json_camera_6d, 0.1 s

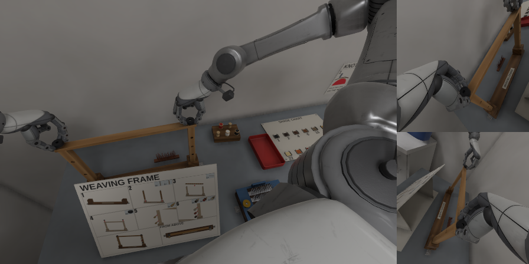R -28 -41 603, -1 65 76, -100 -3 1, 22, tips 15 31 134, 25 68 134, 7 70 135, -11 46 60. L -435 32 537, 0 66 75, -29 72 -63, 21, tips 15 -31 134, 25 -69 135, 6 -68 135, -11 -47 60. Base. Head -34 49. Camera 736, 0 -66 -75
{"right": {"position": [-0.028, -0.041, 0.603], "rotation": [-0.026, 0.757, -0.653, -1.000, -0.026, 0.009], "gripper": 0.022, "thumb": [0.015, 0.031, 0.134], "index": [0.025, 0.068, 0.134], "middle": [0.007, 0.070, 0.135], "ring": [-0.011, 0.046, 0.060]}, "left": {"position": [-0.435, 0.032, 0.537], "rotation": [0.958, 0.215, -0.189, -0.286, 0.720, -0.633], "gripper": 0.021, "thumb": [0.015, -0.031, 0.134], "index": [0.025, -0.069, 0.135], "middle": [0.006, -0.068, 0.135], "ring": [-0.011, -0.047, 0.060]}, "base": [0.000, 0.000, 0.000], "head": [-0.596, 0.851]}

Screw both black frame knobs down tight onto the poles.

{"right": {"position": [-0.030, -0.041, 0.603], "rotation": [-0.026, 0.757, -0.653, -1.000, -0.026, 0.010], "gripper": 0.007, "thumb": [0.015, 0.053, 0.127], "index": [0.024, 0.063, 0.133], "middle": [0.006, 0.060, 0.131], "ring": [-0.011, 0.045, 0.061]}, "left": {"position": [-0.435, 0.032, 0.535], "rotation": [0.958, 0.215, -0.189, -0.286, 0.720, -0.633], "gripper": 0.006, "thumb": [0.015, -0.046, 0.129], "index": [0.025, -0.062, 0.132], "middle": [0.006, -0.060, 0.132], "ring": [-0.011, -0.047, 0.060]}, "base": [0.000, 0.000, 0.000], "head": [-0.596, 0.851]}
